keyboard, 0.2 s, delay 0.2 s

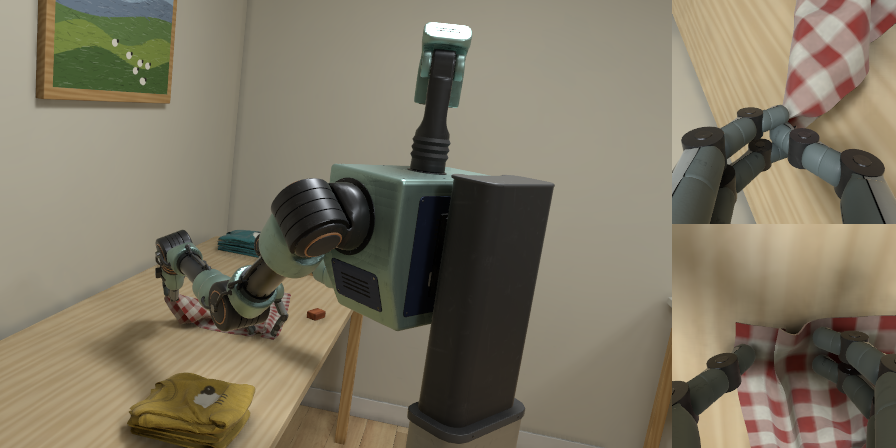R -122 629 1605, 0 100 0, -100 0 7, 42, tips 0 -30 145, 12 29 146, -12 29 147. L -368 542 1580, -17 69 71, 37 71 -60, 0, tips 0 -1 141, 12 -5 146, -12 3 142. Base. Camera 646, 2 19 98, 99 -12 0

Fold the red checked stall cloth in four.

R> f1
